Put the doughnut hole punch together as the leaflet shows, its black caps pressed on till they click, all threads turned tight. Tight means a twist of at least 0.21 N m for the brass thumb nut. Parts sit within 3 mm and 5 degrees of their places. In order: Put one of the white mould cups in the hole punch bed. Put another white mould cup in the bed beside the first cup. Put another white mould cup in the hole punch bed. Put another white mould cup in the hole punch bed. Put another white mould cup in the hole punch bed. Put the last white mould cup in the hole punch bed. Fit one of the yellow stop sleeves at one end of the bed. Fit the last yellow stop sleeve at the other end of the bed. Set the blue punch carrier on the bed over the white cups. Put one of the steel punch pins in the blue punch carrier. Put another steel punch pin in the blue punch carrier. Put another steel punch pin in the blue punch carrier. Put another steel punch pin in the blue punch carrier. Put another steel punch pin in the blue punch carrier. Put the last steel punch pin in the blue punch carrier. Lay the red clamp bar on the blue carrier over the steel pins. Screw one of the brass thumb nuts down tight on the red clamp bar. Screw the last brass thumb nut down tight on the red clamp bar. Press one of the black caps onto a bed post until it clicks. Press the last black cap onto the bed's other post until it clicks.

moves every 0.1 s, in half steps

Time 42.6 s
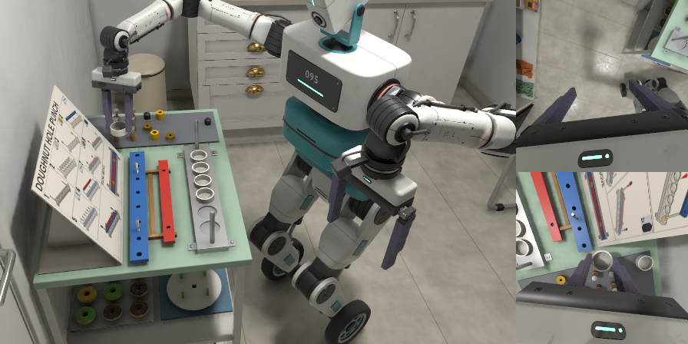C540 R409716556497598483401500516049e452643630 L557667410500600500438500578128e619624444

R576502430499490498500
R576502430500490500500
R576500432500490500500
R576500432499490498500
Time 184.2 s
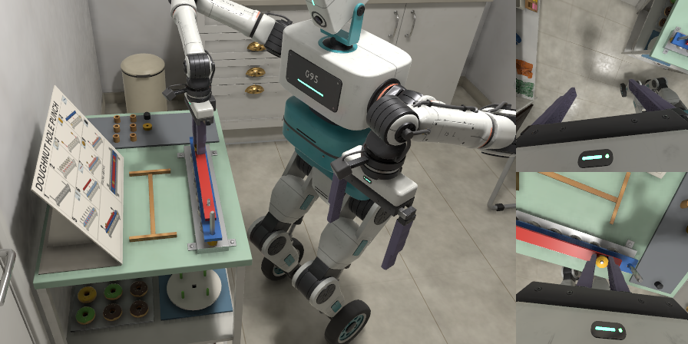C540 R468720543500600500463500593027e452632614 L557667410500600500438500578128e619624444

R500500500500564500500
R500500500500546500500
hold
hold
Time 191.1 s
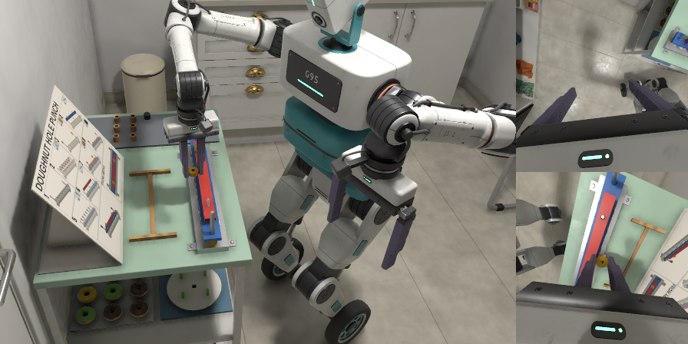C540 R469712504500600500409500460028e454636580 L557667410500600500438500578128e619624444

R549480416498472501500
R544484424500472500500
R536492435500474500500
R527498450498476501500
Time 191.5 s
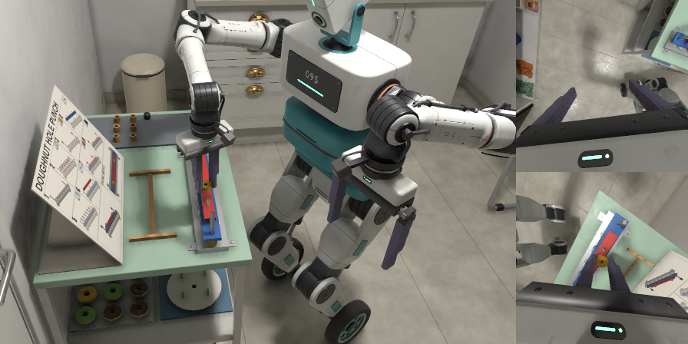C540 R479709488500600501419501441028e463637563 L557667410500600500438500578128e619624444

R515508471498478501500
R504516489498482501500
R499514498
R500508500499498498500
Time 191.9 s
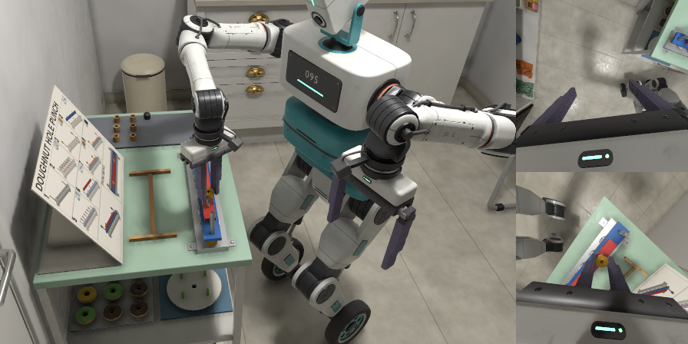C540 R480712486500600500426500433028e465639559 L557667410500600500438500578128e619624444

R500504500
R500502500
hold
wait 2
R498508501
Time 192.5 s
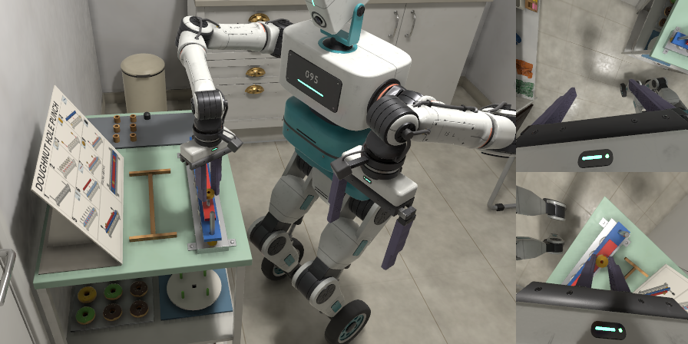C540 R480712486500600500426500433028e464639559 L557667410500600500438500578128e619624444

R499514503
R499514503
R500514500
R500518500
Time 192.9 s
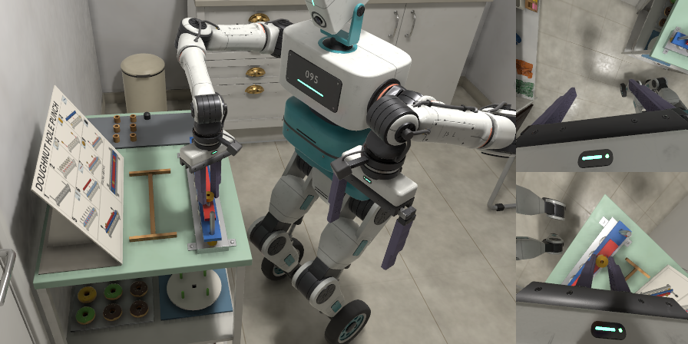C540 R480716486500600500426500433028e464641559 L557667410500600500438500578128e619624444

R502520499
R500512500
R500504500
hold
hold
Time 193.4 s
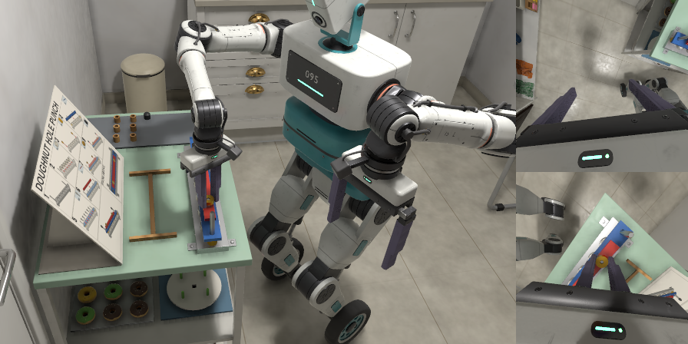C540 R480718486500600500426500433028e464642559 L557667410500600500438500578128e619624444

R500502500
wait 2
R499504498500542500500
R499504498500584500500e505486497
R499502498501596502500
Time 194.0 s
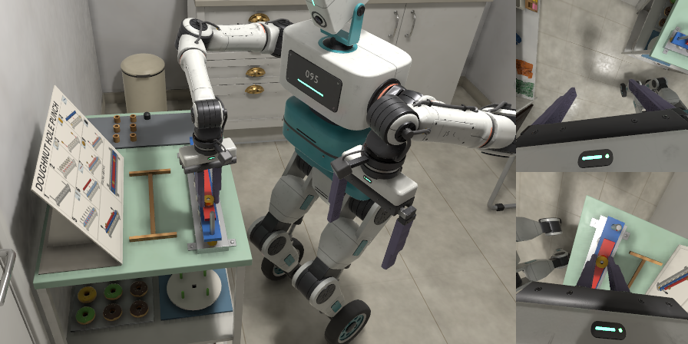C540 R480718486500600500405500468027e464641559 L557667410500600500438500578128e619624444

R499502498501598502500
R500502500500598500500
R500502500498598501500
R500502500500596500500
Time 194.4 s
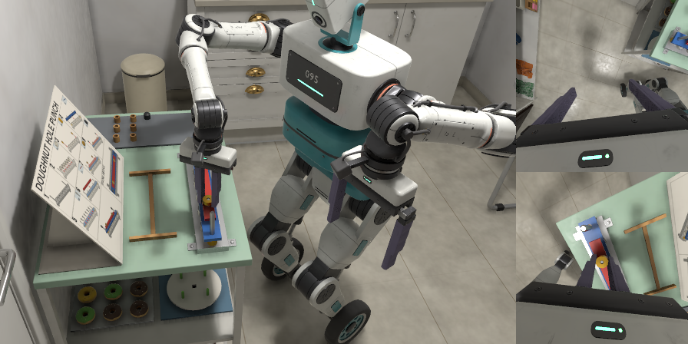C540 R480718486500600500409500542027e465638559 L557667410500600500438500578128e619624444

R500502500500596500500
R500502500500598500500
R500502500500598500500e510480498
R500502500500596500500
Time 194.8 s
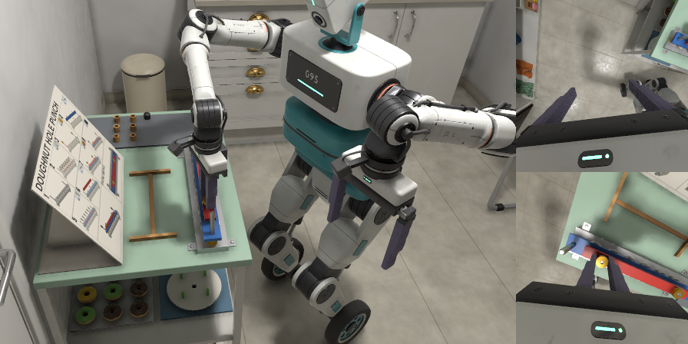C540 R480718486500600500462500592027e467635558 L557667410500600500438500578128e619624444

R500502500500596500500
R500502500500598500500
R500502500500598500500
R500502500500596500500
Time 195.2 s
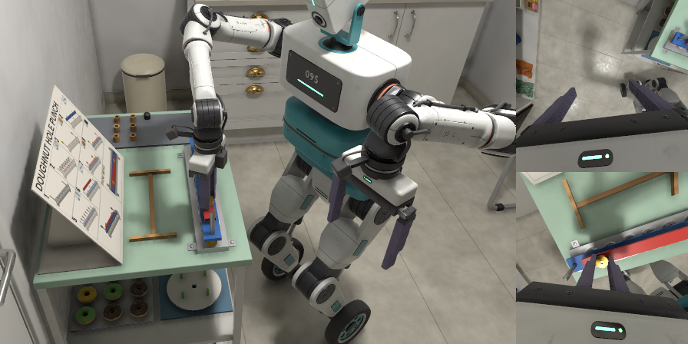C540 R480719486500600500535500594027e469631558 L557667410500600500438500578128e619624444

R500502500500596500500
R500504500500598500500
R500504500500590500511
R499504498500554500500
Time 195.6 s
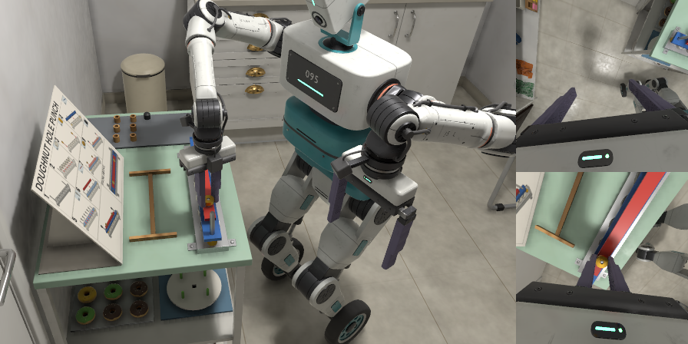C540 R480719487500600500586500551027e471628557 L557667410500600500438500578128e619624444

R499504498500518500500
hold
R500500500500492500500
R500498500500454500500
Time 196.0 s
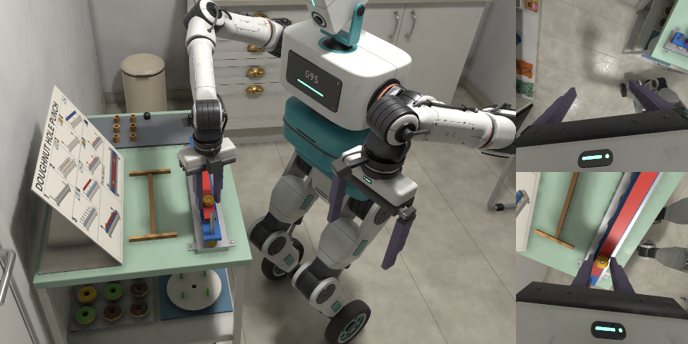C540 R480719486500600500584500554038e471628557 L557667410500600500438500578128e619624444

R499498498500412500500
R500500500500394500500e490514502
R500500500500392500500
R500500500500392500500
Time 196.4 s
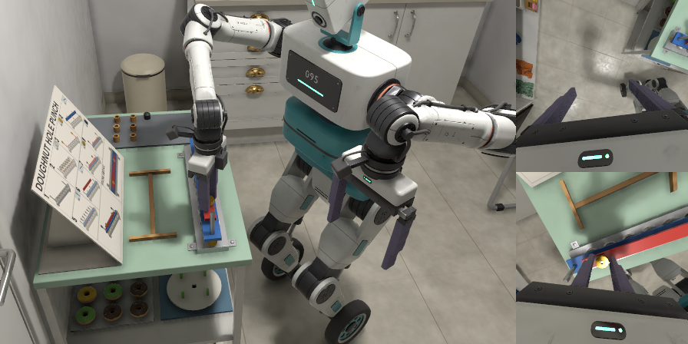C540 R480719486500600500520500598038e469631558 L557667410500600500438500578128e619624444

R499500498500392500500
R499500498500392500500
R499498498500392500500
R500500500500392500500
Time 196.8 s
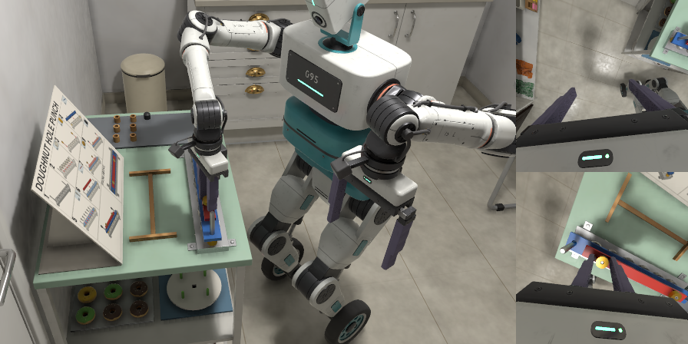C540 R479719486500600500440500580038e467636558 L557667410500600500438500578128e619624444

R500500500500392500500
R502500499500392500500
R502500499500392500500
R501502502500392500500
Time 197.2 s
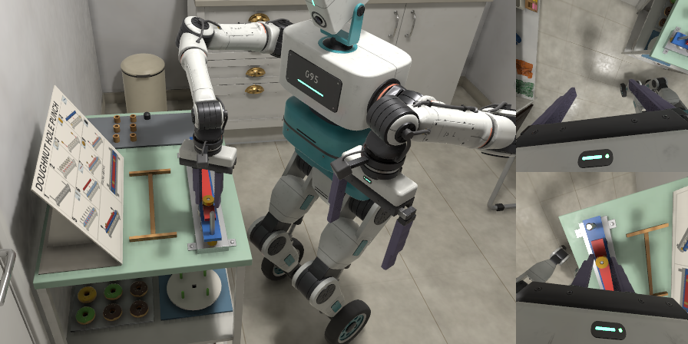C540 R480719486500600500400500510038e465639558 L557667410500600500438500578128e619624444

R500500500500392500500e496508502
R502500499500392500500
R502500499500392500500
R501500502502392499500
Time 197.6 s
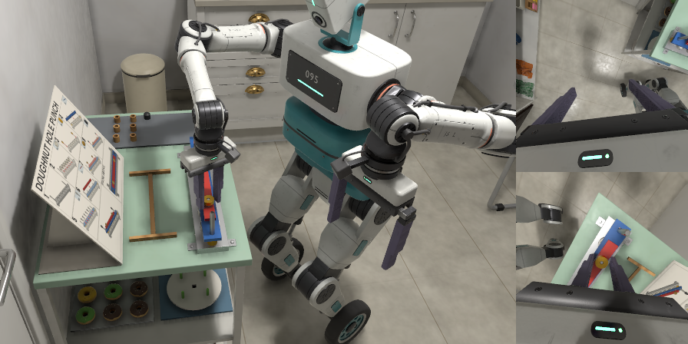C540 R480719486500600500426500433038e464642559 L557667410500600500438500578128e619624444

R500500500502392499500
R500500500500392500500
R500500500500392500500
R499500503500392500500
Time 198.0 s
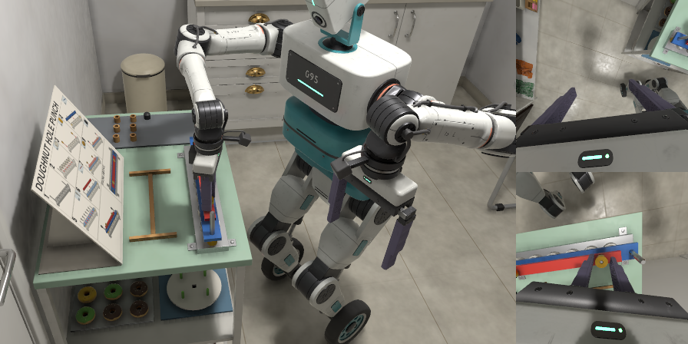C540 R480719486500600500500500400038e463645559 L557667410500600500438500578128e619624444

R501500502500392500500e498504501
R500500500500392500500
R500498500500392500500
R498500501502392499500
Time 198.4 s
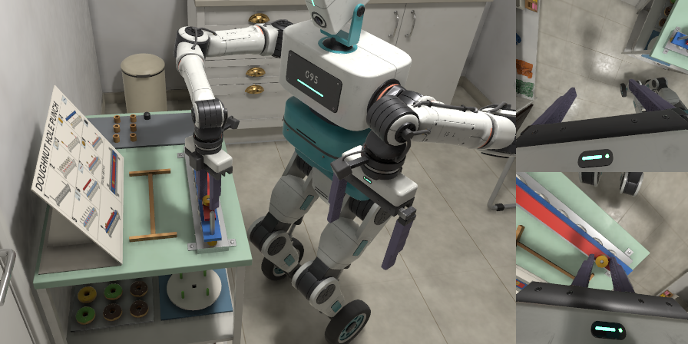C540 R480718486500600500574500433038e462647559 L557667410500600500438500578128e619624444

R501500502502392499500
R500500500500392500500
R497500499498400501500
R498500501500438500500
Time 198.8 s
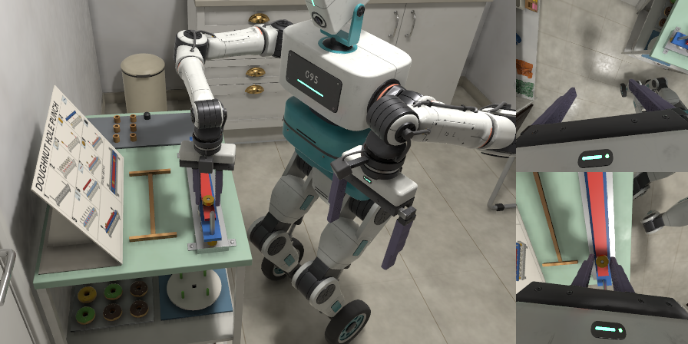C540 R480719486500600500600500502038e462649559 L557667410500600500438500578128e619624444

R500500500501478502500
hold
R500500500500502500480
hold
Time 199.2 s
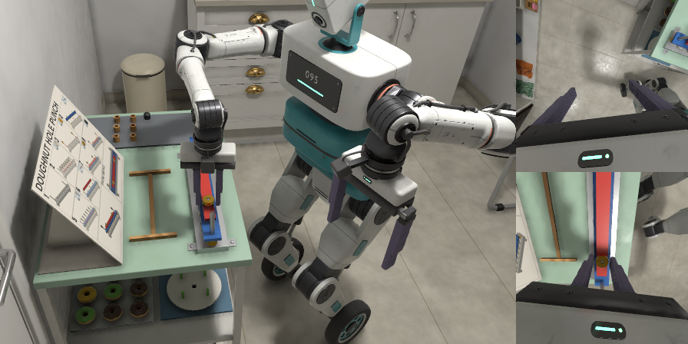C540 R480719486500600500600500506038e462649559 L557667410500600500438500578128e619624444

hold
R500500500500500500500
hold
hold
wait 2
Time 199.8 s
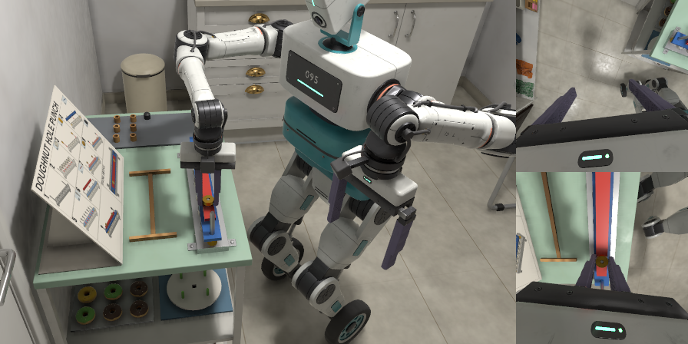C540 R480719486500600500600500506029e462649559 L557667410500600500438500578128e619624444

R500500500500546500500
R500500500500592500500e502490499
R500500500500606500500
R500500500500608500500
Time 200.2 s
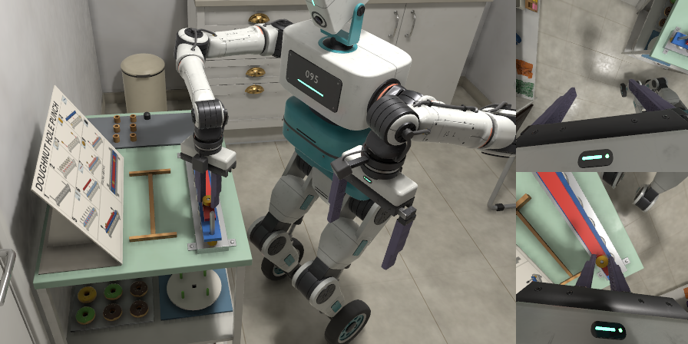C540 R480719486500600500583500444029e462647559 L557667410500600500438500578128e619624444

R502500499500608500500
R502500499500608500500e503488501
R502500499498608501500
R502500499498608501500
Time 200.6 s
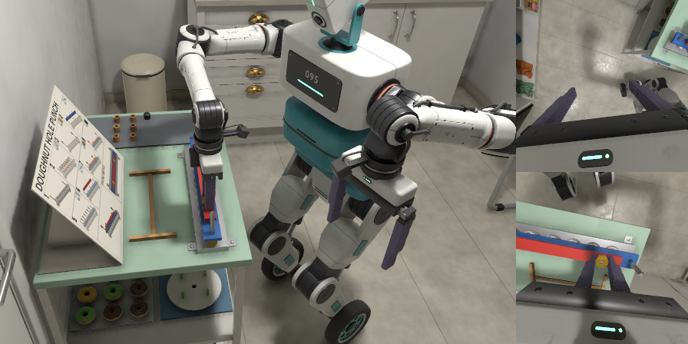C540 R480719486499600500514501401029e463645559 L557667410500600500438500578128e619624444

R502500499499608498500
R501502497499608498500
R501500497498608501500e504484500
R501500497498608501500
